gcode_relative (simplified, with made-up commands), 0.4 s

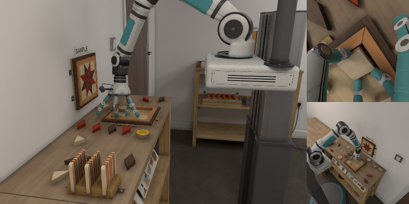R 559 -74 32, 0 21 -98, -2 -98 -21, 52, tips 0 -34 146, 93 -31 143, 20 27 147, -20 27 146, -100 -33 140. Base. Camera 185 1080 465, 17 -94 -30, -98 -18 0

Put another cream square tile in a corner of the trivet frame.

G91 G1 X0.0 Y0.0 Z0.0 A0.0 B0.0 C0.0 S53.2
M100 (thumb) 0.0 -6.9 2.0
M100 (middle) 1.4 6.2 1.4
M100 (ring) -0.4 4.8 1.0
M100 (little) 0.8 0.3 1.2
